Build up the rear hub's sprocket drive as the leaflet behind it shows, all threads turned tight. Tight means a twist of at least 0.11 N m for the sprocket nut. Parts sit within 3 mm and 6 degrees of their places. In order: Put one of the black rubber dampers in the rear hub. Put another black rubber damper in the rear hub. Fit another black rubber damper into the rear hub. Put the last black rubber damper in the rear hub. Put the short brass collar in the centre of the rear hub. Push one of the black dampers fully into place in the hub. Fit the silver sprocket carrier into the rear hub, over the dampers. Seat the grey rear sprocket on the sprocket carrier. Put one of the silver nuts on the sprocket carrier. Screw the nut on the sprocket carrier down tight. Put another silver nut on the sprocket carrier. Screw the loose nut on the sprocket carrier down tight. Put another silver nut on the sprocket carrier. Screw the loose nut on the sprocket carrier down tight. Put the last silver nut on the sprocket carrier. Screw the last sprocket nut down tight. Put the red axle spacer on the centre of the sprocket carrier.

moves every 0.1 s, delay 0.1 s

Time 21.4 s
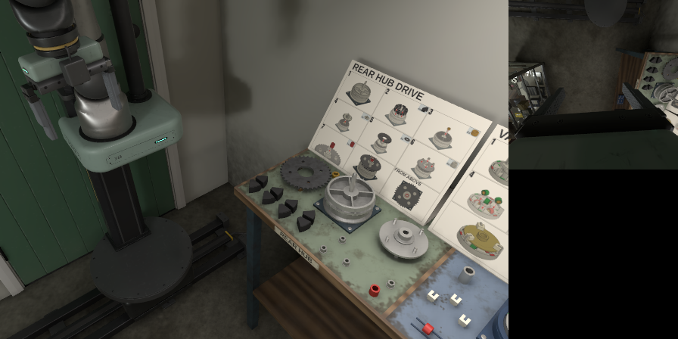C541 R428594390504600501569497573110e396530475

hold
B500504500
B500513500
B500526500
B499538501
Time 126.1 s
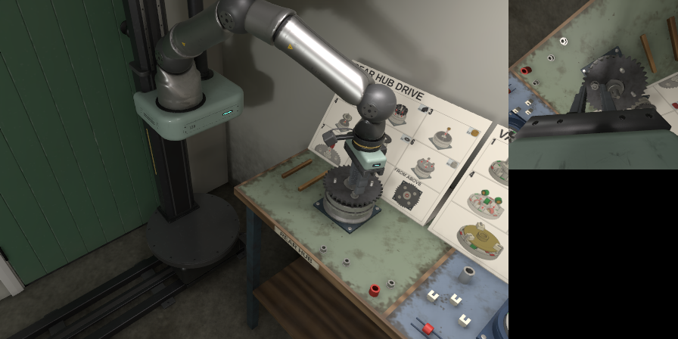C541 R562658418500600500474500596024e492572469

R485515482500450501500e485511480
R485515482500448500500e484512479
R485516482500448500500e485513481
R486516482500448500500e486514482
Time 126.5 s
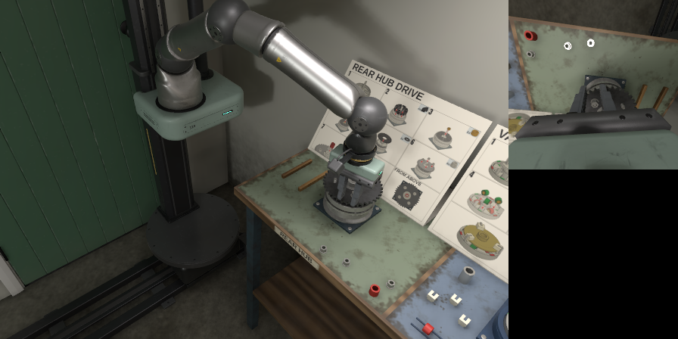C541 R556663411500600500416500555024e486576461

R485516482500448500500e486514483
R485515482500447500500e486515484
R485515482499447500500e486515484
R485516482499450501500e486517485
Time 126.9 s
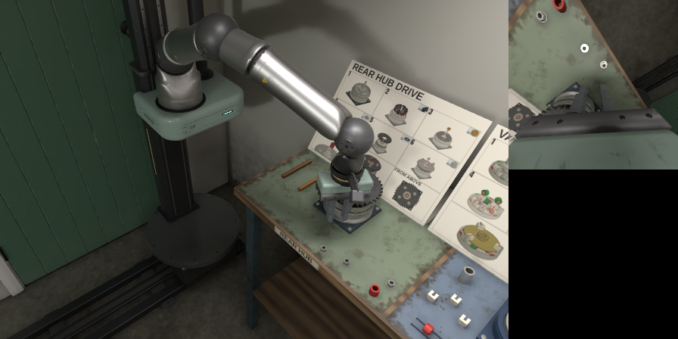C541 R549670403500600500403500477024e480582453

R488519485500457501500
R491521489500467500500
R495519494500481500500
R498516498500493500500
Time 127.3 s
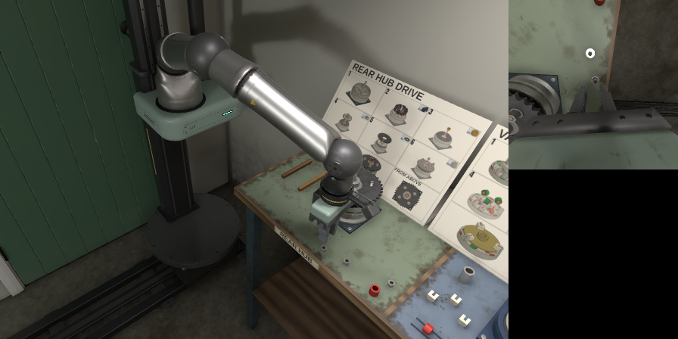C541 R544678396500600500436500423024e475590447

R501510500
hold
hold
hold
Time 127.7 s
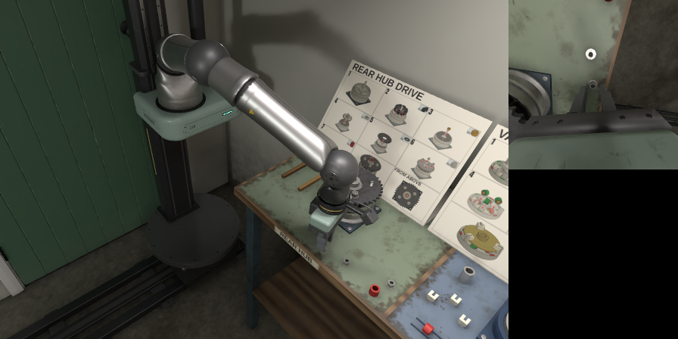C541 R544683395500600500441500419024e475592446

R500505500
R500511500
R500513500500499500500
R500511500
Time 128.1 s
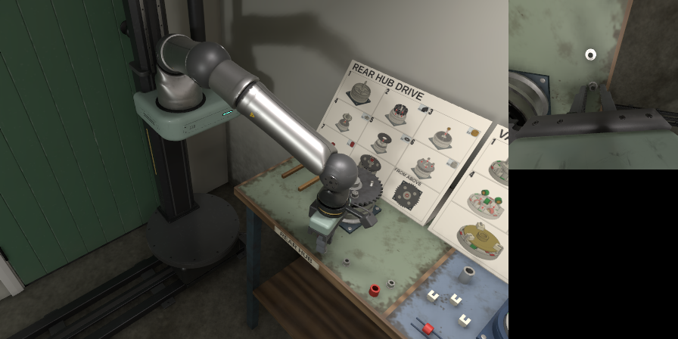C541 R544686395500600500441500419024e476594446

R500507500
R500503500
hold
hold
R500500500500500500483
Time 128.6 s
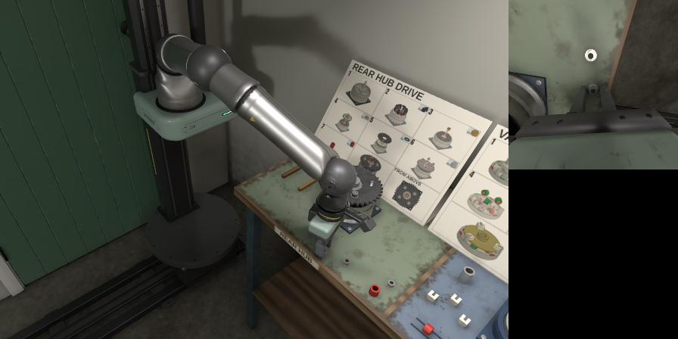C541 R544688395500600500442500419024e476595446

hold
hold
hold
R500496500
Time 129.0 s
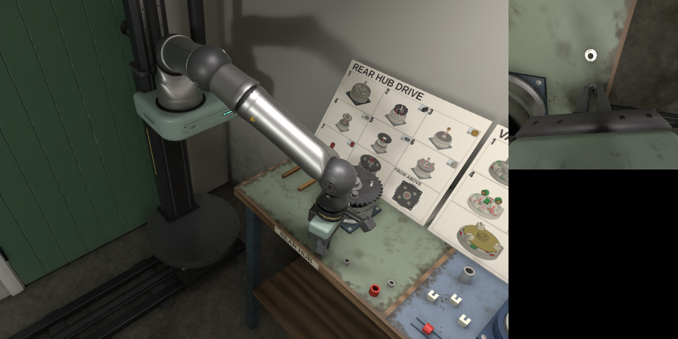C541 R544688395500600500442500419013e476595446

R500488500
R501475502500496500500
R502461505500489501500
R505459511500477501500
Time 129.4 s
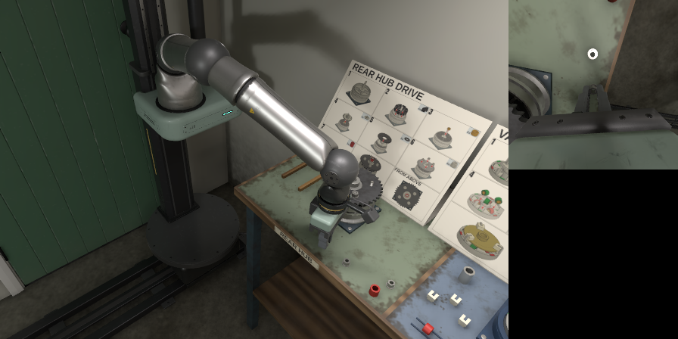C541 R544680396500600500446500416013e476592447

R509467518500462500500e492484504
R511477522500451500500e492490501
R511484524500447501500e495493501
R511487525500446501500
